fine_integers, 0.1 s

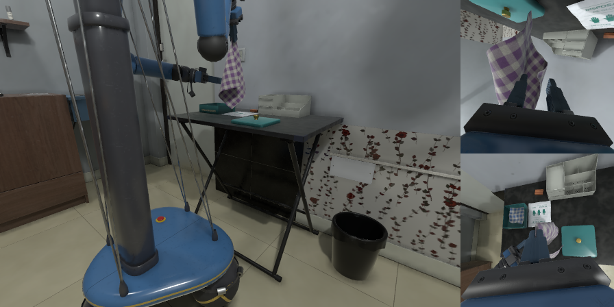R 445 -27 1110, 56 23 -80, 16 -97 -17, 2. L 432 42 926, 64 -75 -17, 76 65 0, 39. Base. Camera -420 -717 922, 73 60 -31, 64 -77 0
44467,-2660,111013,-27857,-1479,-8853,195,43232,4196,92623,7506,16238,-6261,3887,0,0,0

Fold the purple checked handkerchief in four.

44567,-2638,110966,-27863,-1480,-8840,508,45084,2299,92096,7207,16337,-6012,3887,8,4,-1
